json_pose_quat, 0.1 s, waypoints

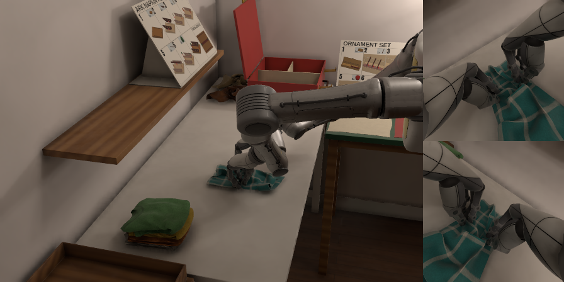R 632 -53 19, -1 16 -99, 96 28 4, 0, tips 17 39 134, 26 53 135, 9 54 135, -11 52 131. L 617 29 19, 4 -19 -98, -100 0 -4, 0, tips 17 -43 135, 26 -58 137, 6 -60 135, -11 -53 132. Base. Camera 125 1362 888, 37 -82 -45, -92 -39 -4
{"right": {"position": [0.632, -0.053, 0.019], "rotation": [0.052, -0.597, -0.798, -0.062], "gripper": 0.000, "thumb": [0.017, 0.039, 0.134], "index": [0.026, 0.053, 0.135], "middle": [0.009, 0.054, 0.135], "ring": [-0.011, 0.052, 0.131]}, "left": {"position": [0.617, 0.029, 0.019], "rotation": [0.054, 0.701, -0.706, 0.082], "gripper": 0.000, "thumb": [0.017, -0.043, 0.135], "index": [0.026, -0.058, 0.137], "middle": [0.006, -0.060, 0.135], "ring": [-0.011, -0.053, 0.132]}, "base": [0.000, 0.000, 0.000]}

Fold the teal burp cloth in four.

{"right": {"position": [0.633, -0.054, 0.033], "rotation": [0.055, -0.595, -0.800, -0.063], "thumb": [0.022, 0.079, 0.113], "index": [0.018, 0.029, 0.122], "middle": [0.005, 0.041, 0.128]}, "left": {"position": [0.618, 0.031, 0.033], "rotation": [0.054, 0.699, -0.709, 0.082], "thumb": [0.023, -0.085, 0.111], "index": [0.019, -0.032, 0.123], "middle": [0.005, -0.047, 0.129], "ring": [-0.011, -0.052, 0.131]}, "base": [0.000, 0.000, -0.001]}
